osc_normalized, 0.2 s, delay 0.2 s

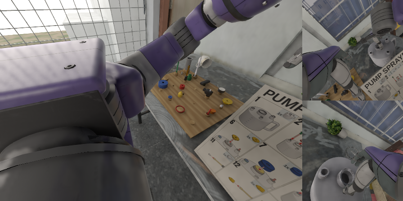R 702 11 182, 1 0 -100, 98 -17 1, 72, tips 15 3 124, 23 90 126, 6 90 125, -10 40 66. L 518 176 340, 0 0 -100, -100 0 0, 96, tips 15 12 123, 21 -106 124, 4 -106 125, -13 -107 122. Base. Head 72 44. Camera 147 78 422, 22 68 -70, 95 -31 0

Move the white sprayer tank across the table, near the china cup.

[0.000, 0.000, -0.054, 0.000, 0.000, 0.000, -0.50, 0.000, 0.000, 0.000, 0.000, 0.000, 0.000, 0.000, 0.000, 0.000, 0.000, 0.000, 0.000, 0.000, 0.000, 0.000, 0.000, 0.000, 0.000, -1.00, 0.000, 0.000, 0.000, 0.000, 0.000, 0.000, 0.000, 0.000, 0.000, 0.000, 0.000, 0.000, 0.000, 0.000, 0.000, 0.000, 0.000]
